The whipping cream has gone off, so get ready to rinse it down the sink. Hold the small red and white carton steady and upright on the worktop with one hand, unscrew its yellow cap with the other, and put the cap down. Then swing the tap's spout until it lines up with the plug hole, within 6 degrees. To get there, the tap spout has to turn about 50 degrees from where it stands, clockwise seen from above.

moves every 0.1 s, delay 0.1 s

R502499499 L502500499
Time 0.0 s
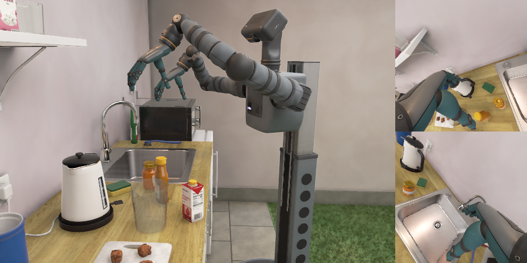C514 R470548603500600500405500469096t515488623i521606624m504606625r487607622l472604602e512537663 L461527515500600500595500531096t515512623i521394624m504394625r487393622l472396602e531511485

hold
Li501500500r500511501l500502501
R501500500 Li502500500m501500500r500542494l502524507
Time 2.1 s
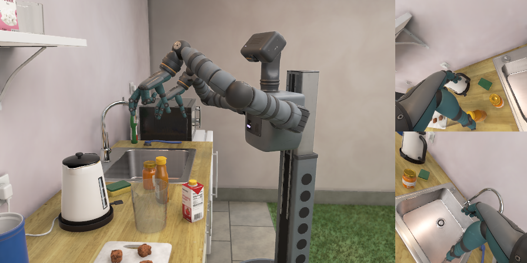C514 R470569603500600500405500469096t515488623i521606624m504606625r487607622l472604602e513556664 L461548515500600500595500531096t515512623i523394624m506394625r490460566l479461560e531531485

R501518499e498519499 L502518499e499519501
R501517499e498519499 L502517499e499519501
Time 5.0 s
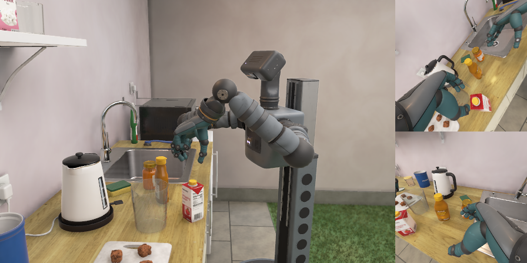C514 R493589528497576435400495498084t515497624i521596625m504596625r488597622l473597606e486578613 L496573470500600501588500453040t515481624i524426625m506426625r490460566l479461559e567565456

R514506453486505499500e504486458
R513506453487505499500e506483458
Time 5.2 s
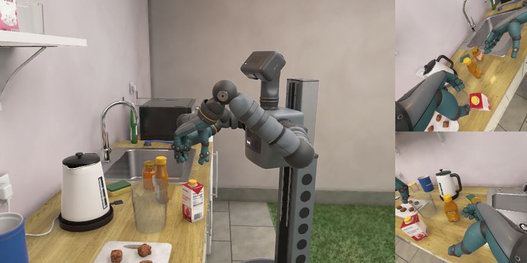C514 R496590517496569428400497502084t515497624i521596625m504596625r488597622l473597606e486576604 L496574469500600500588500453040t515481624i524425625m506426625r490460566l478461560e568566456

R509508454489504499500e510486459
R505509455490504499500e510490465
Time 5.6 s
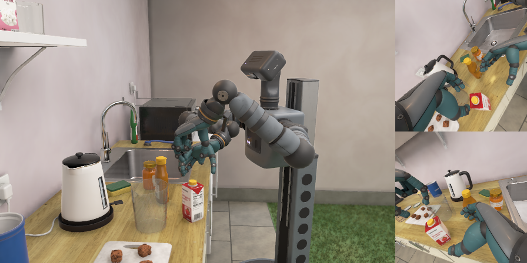C514 R500594496492556418400499509084t515497624i521596625m504596625r488597622l473596606e490570586 L496574469500600500588500453040t515481624i524425625m506426625r490460566l478461560e567566456

R495507482
R496504490
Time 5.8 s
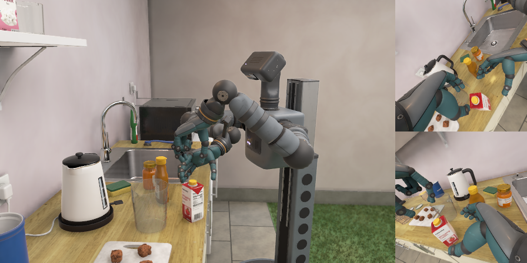C514 R500596489491553416401499510084t515497624i521596625m504596625r488597622l473596606e492570581 L496574469500600500588500453040t515481624i524425625m506426625r490460566l478461560e567566456

R498502496
hold
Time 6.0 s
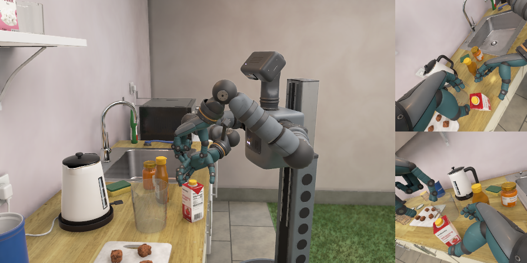C514 R499597486491553416401499510084t515497624i521596625m504596625r488597622l473596606e493571580 L496574470500600500588500453040t515481624i524425625m506426625r490460566l478461560e567566456

hold
hold
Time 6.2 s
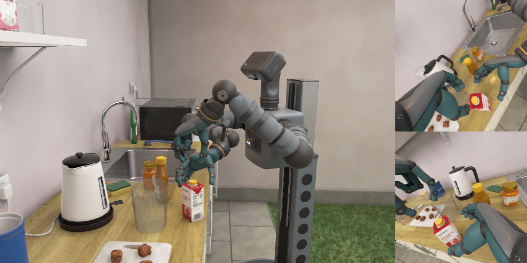C514 R498597486491553416401499510084t515497624i521596625m504596625r488597622l473596606e493571579 L496574470500600500588500453040t515481624i524425625m506426625r490460566l478461560e567566456

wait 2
R501499502 L502499502
hold
R501498502
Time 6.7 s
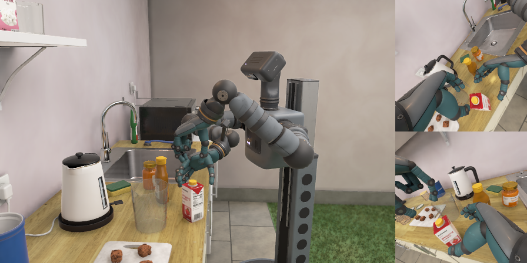C514 R498597486491553416401500510084t515497624i521596625m504596625r488597622l473596606e493571579 L496574470500600500588500453040t515481624i524425625m506426625r490460566l478461560e567566456

hold
hold
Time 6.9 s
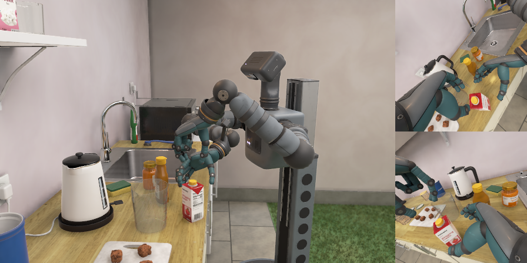C514 R499597486491553416401500510084t515497624i521596625m504596625r488597622l473596606e493571579 L497574470500600500588500453040t515481624i524425625m506426625r490460566l478461560e567566456

R499502498500498500500 L500501501i500501500
R498505495499495500500 L501502501
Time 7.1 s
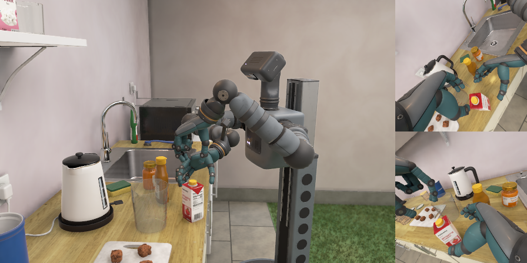C514 R499597486491553416401500510084t515497624i521596625m504596625r488597622l473596606e493571580 L497574470500600500588500453040t515481624i524425625m506426625r490460566l478461560e567566456

R496510489498491499500 L501503502
R495513484498487499500 L501503502
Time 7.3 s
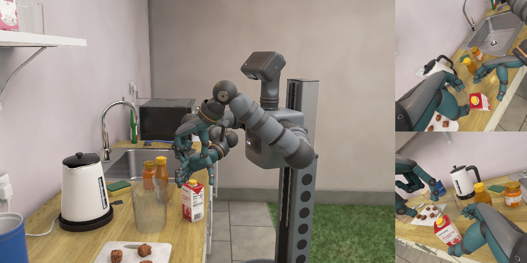C514 R498598485494553415400500507084t515497624i521596625m504596625r488597622l473596606e493572580 L497574470500600500588500453040t515481624i524426625m506426625r490460566l478461560e568566456

R495515481498484500500 L501504502
R495514480498484500500t500503500i500496500m500497500r500497500l500497501 L502504501
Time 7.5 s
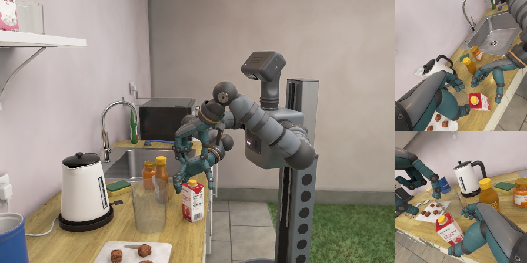C514 R497601481503552414400501497084t515497624i521596625m504596625r488597622l473596606e492574582 L497575470500600500588500453040t515481624i524426625m506426625r490460566l478461560e568566456

R497513482498485500500t500509500i500490500m500492500r500492500l500492503 L502504501
R498511484498487500500t500512500i500487500m500488500r500488500l500488502e502512498 L501504501
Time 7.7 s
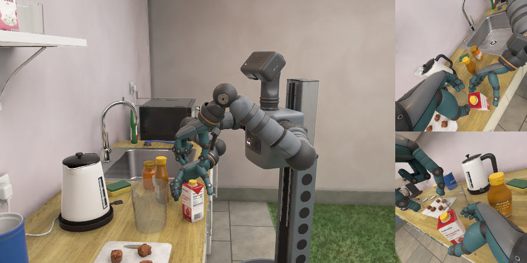C514 R496604476513551415401501485082t515498624i521595625m504595625r488596622l473595607e492576583 L497576470500600500588500453040t515481624i524426625m506426625r490460566l478461560e569567456

R499507489498491500500t500512500i500487500m500488500r500488500l499488501e502512499 L501504502
R500503494499494500500t500511500i500487500m500488500r500488500l499491499e502510498 L501504502
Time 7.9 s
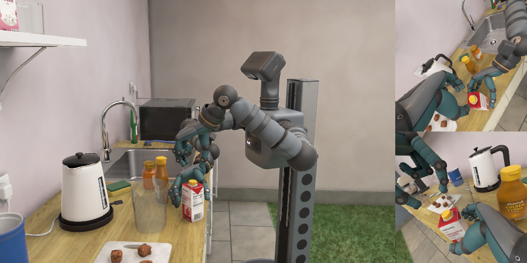C514 R496607472522549416403500475067t515505624i521587625m504588625r488589622l473587610e492578583 L497577470500600500588500453040t515481624i524426625m506426625r490460566l478461560e569567456

R501501498t500511500i500490500m500488500r500488500l500497499 L502504502
Rt500498500i500495500m500495500r500495500l500496500 L501503501
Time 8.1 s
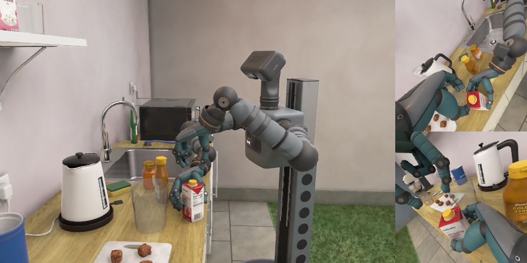C514 R496608471526549417405500470053t515512624i521579625m504581625r488582622l472579609e492580583 L497578470500600500588500453040t515481624i524426625m506426625r490460566l478461560e570568455

Rt500502500i500499500m500500499r500495500l500496500 L501503501
Rt500512499i500497500m500500499r500499500 L501504501
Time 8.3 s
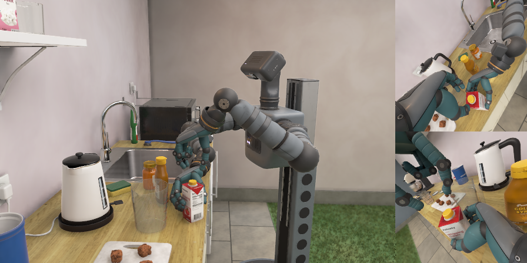C514 R496608470526549417405500470049t516512625i521575625m504577626r488576622l472578609e492581583 L497579470500600500588500453040t515481624i524426625m506426625r490460566l478461560e570568455

Rt500520497i500493499m500498499r500498500 L501504501
Rt500521496i500491498m500495499r500497499 L502504501
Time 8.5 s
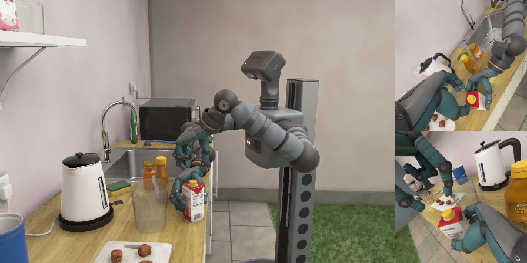C514 R496608470526549417405500470049t516512625i521574625m504578625r488576622l472575609e492581583 L497580470500600500588500453040t515481624i524426625m506426625r490460566l478461560e571568455

Rt500521497i500488498m500491499l500499500 L502504502
Rt500520497i499487498l500496500 L501504502
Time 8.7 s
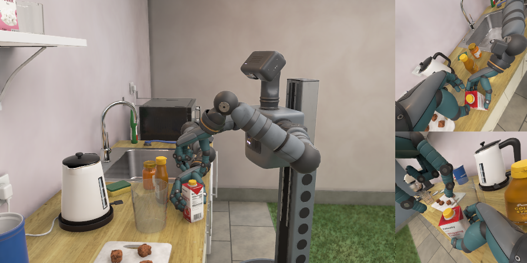C514 R496608470526549417405500470046t516515624i521574625m504578625r487576622l472574609e492581583 L497581470500600500588500453040t515481624i524426625m506426625r490460566l478461560e572569455

R500500501 L501504501
R501501501t500522496i500489498e502508498 L501504501
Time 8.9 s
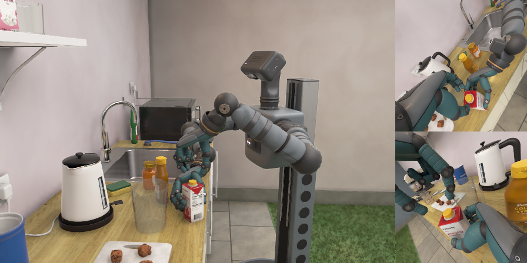C514 R496608470526549417405500470045t516514625i521573625m504576625r487575621l472573609e492581583 L497582470500600500588500453040t515481624i524426625m506426625r490460566l478461560e572569455

Ri500490498m500494499e502511500 L501503502
R500502501
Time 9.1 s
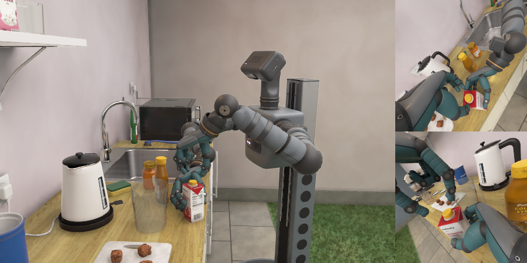C514 R496608470526549417405500470045t516514625i521573625m504575625r487575621l472571609e492582583 L497583470500600500588500453040t515481624i524426625m506426625r490460566l478461560e573570455

L501501501
hold
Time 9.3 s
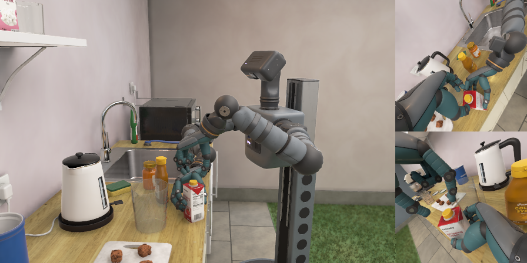C514 R496608470526549417405500470045t516514625i521573625m504576625r487575621l472571609e493584583 L498584470500600500588500453040t515481624i524426625m506426625r490460566l478461560e573570455

R500502502500500500500
L500499501
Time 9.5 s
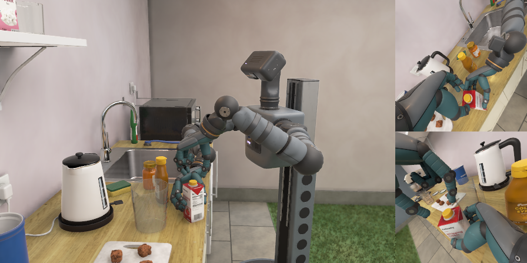C514 R496608470526549417405500470045t516514625i521573625m504576625r487575621l472571609e493584583 L498584470500600500588500453040t515481624i524426625m506426625r490460566l478461560e573570455

hold
hold
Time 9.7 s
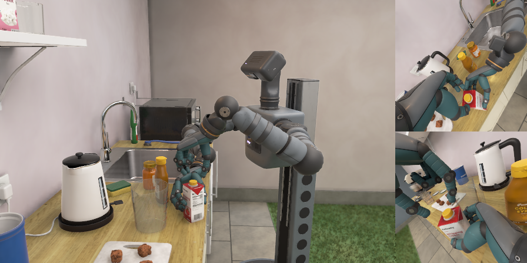C514 R496608470526548417405500470045t516514625i521573625m504576625r487575621l472571609e493584583 L498584470500600500588500453040t515481624i524426625m506426625r490460566l478461560e573570455

hold
L501503501
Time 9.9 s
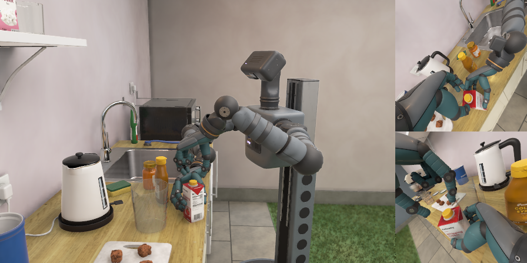C514 R496608470526548417405500470045t516514625i521573625m504576625r487575621l472571609e493584583 L497584470500600500588500453040t515481624i524426625m506426625r490460566l478461560e573570455

L501508501
L500512500
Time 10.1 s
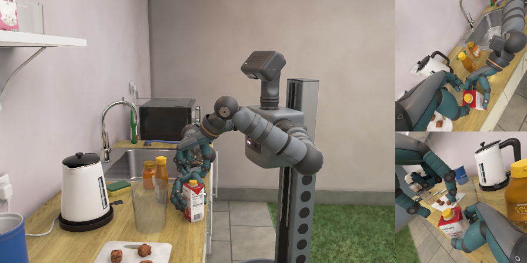C514 R496608470526548417405500470045t516514625i521573625m504576625r487575621l472571609e493584583 L498584470500600500588500453040t515481624i524426625m506426625r490460566l478461560e573570455

L500514500t500497500i500503500m500503500
L500512501i500502500m500502500
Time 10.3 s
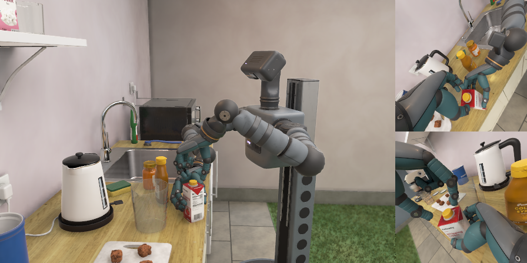C514 R496608470526548417405500470045t516514625i521573625m504576625r487575621l472571609e493584583 L497587470500600500588500453040t515481624i524426625m506426625r490460566l478461560e574571455

Rt498522496 L501507501t501487498i499506499m500506498r500500498l500500498
Lt500497500i500504500m501504500r499500500l501500500
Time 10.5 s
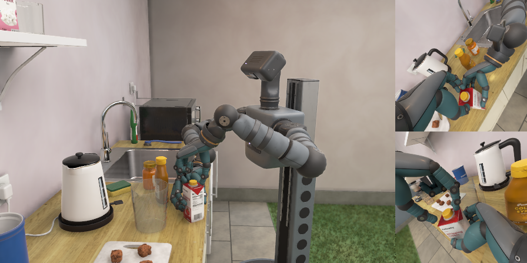C514 R496608470526548417405500470045t516514625i521573625m504576625r487575621l472571609e493584583 L497590470500600500588500453036t515479624i524428625m506428625r490460566l478461560e575572455

L501500501500499500500t500494500i500509500m501508500
L500500501500497500500t499500500i501502500m500501500r500500501l500500501
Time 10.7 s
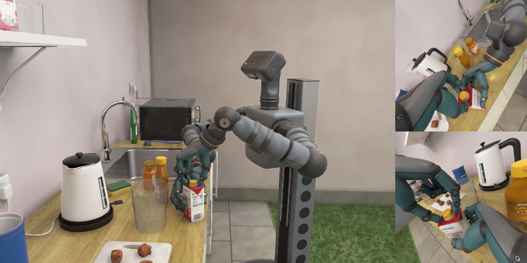C514 R496608470526548417405500470045t516514625i521573625m504576625r487575621l472571609e493584583 L497591469500600500588500453026t516472623i523432625m506431624r490460565l479461559e576572455

L500500501500494500500t501487497i499506498m499505498r500500498l500500499
L501500501500486500500t502476492i498511496m499509496r500500497l500500497
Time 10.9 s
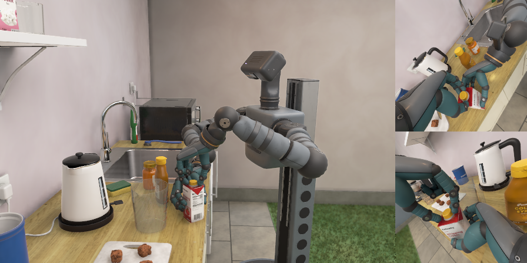C514 R496608470526548417405500470045t516514625i521573625m504576625r487575621l472571609e493584583 L497591469500600501589500455022t515472624i524434626m507434625r490460566l479461559e576572455

L502499501499475500500t503471488i498514495m499513495r500500497l501500497
L502499502499463500500t502481493i499511497m500508497r500500497l501499497
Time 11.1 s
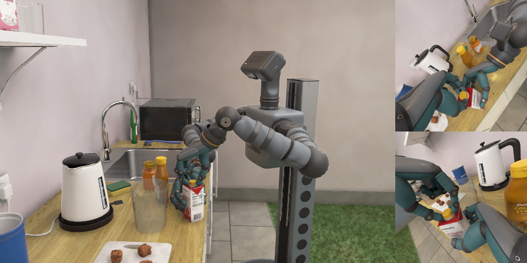C514 R496608470526548417405500470045t516514625i521573625m504576625r487575621l472571609e493584583 L497591470500600501593500463016t515467623i523435625m506436624r490460564l479461558e577572454

L500499503500454500500t502480493i498514496m500510497r500500497
L500499503500449500500t503477491i498516495m500511496r500500497l500499498
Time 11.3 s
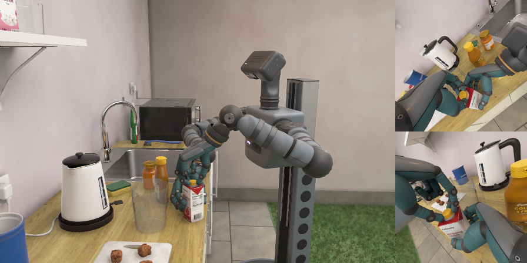C514 R496608470526548417405500470045t516514625i521573625m504576625r487575621l472571609e493584583 L498591470500600500599500489015t515465622i524435625m505437623r490460563l479461556e579571454

L500499503500448500500t504473488i497517494m500513495r500500497l500500498
L499499502500447501500l500500498e467494505
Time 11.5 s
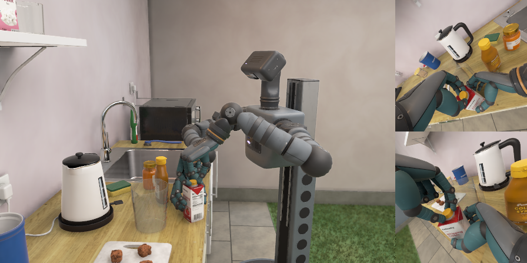C514 R496608470526548417405500470045t516514625i521573625m504576625r487575621l472571609e493584583 L498591470501600500596499527015t515466623i524436625m506437624r490460561l479460555e577571454

L498499502500448501500t504471487i497518494m500514494r500499497l500499498e462489508
L499499503500455500500l500499498e465483510
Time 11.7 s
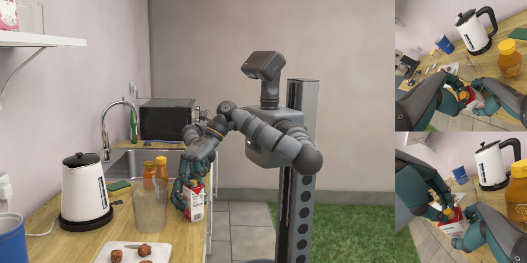C514 R496608470526548417405500470045t516514625i521573625m504576625r487575621l472571609e493584583 L497591470500600500579500562014t515466623i524436625m506438624r490460559l478460553e571570455

R501502501 L499499503500463499500e473478510
L499499502500467499500i497517494m500511495r500499499l500499499e479469512
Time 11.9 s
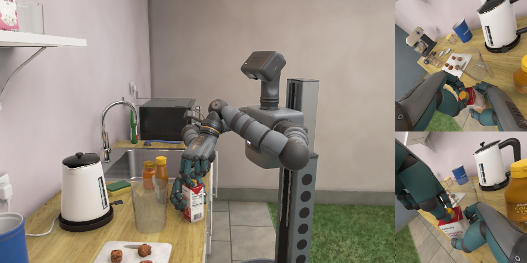C514 R496608470526548417405500470045t516514625i521573625m504576625r487575621l472571609e493584583 L497591470499600500553500585014t515466623i524437625m506438624r490459557l478459552e563566457

L499499502500465500500t504473489i497516495m500511496e483458516
L500499501500460500500t505474489i497515495m500510496r500499499e481455522
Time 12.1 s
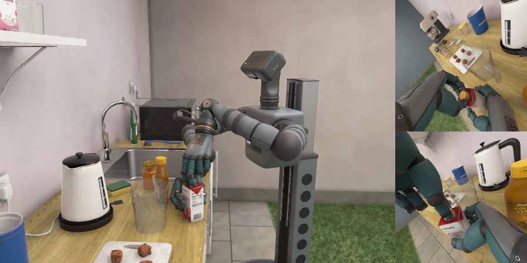C514 R496608470526548417405500470045t516514625i521573625m504576625r487575621l472571609e493584583 L497591471500600500530500595014t514466623i525437625m506438624r490459557l478459551e559560460

L500499501500455500500t505476490i497514495r500499499e477459527
L499499501500451500500t505478491i496513495m500509496r500498499e474465532
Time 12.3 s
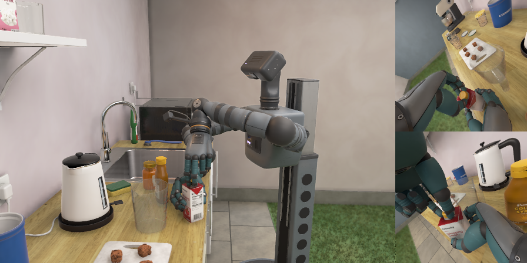C514 R496608470526548416405500470045t516514625i521573625m504576625r487575621l472571609e493584583 L497591471500600499501501600014t514466623i525437625m506438624r490458556l478458551e555550464

L499499500500451500500t505479492e474473533
Rt497522496m501493498r501498500 L499499500500459501500t505480493i497513496m500508497e478483528
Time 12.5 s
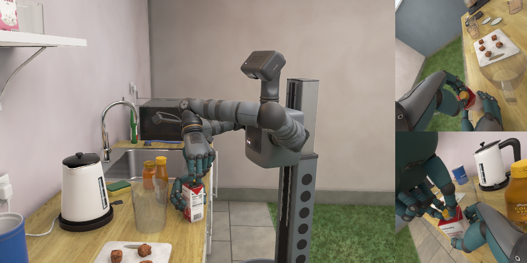C514 R496608470526548417405500470045t516514625i521573625m504576625r487575621l472571609e493584583 L496591471501600500465501594014t514466623i525436625m506438624r490457556l478458551e550542471

L500499500500471501500t502486496i499509498m500505498e484492520
L501499501500485500500t499496499i500502500m500501500
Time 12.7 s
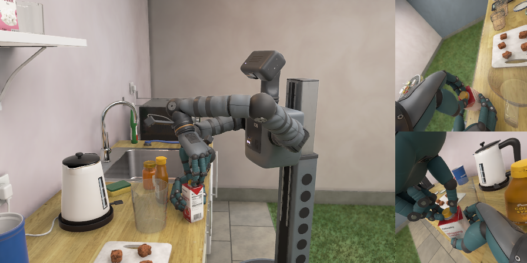C514 R496608470526548416405500470045t516514625i521573625m504576625r487575621l472571609e493584583 L496591470500600500437500578015t516467623i523436625m506438624r490457556l478458551e545538477

Lt499500500i500499500m500499500r500501500
L501500501500502500500t500501500i500499500m500499500
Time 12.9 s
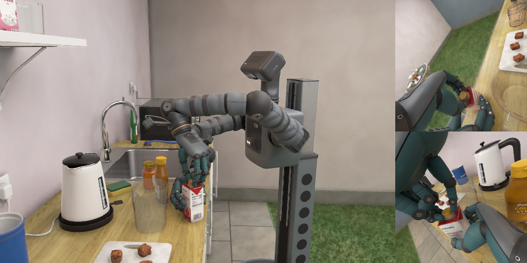C514 R496608470526548417405500470045t516514625i521573625m505576625r488575621l472571609e493584583 L496590470500600500427500569016t515468624i524436626m506437624r490457556l478458551e543537479

L501500501500507500500t500501499i500498499m500499499
L501500501500517500500t500502499i500498499m500498499
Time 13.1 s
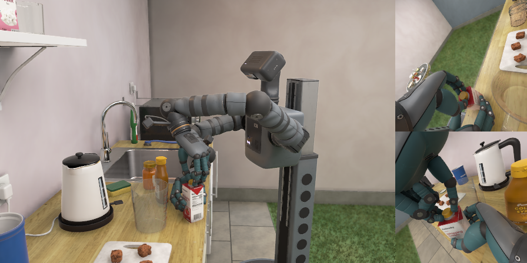C514 R496608470526548417405500470045t516514625i521573625m505576625r488575621l472571609e493584583 L496590470500600500428500569018t514469624i524435626m506436625r490457556l478458551e543537479

L501500501500528500500t500506500i500495500m500494500r500501502l500501501e515494492
L502499501500540500500t501507501i500496501m500493501r500502506l501502505
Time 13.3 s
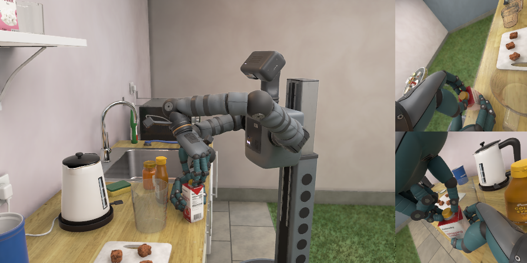C514 R496608470526548417405500470045t516514625i521573625m505576625r488575621l472571609e493584583 L496590470500600500436500577020t514470623i524434625m506435624r490457556l478458551e545536478

L502499502500549500500i500498500m500496501r500501505l500501503
L502499502500553500500m500500501r500501503l501501505e537503477
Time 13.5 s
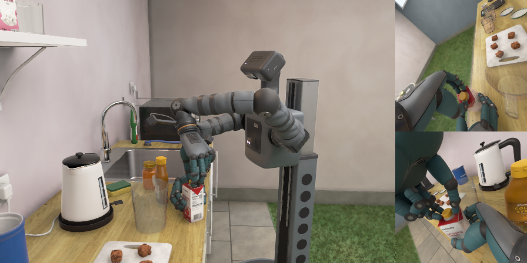C514 R496608470526548417405500470045t516514625i521573625m505576625r488575621l472571609e493584583 L496590470500600500461500592028t515474624i524430625m506430624r490459558l478459553e550535475

L502499501500553500500r500500502l501501504
L502500501500553500500
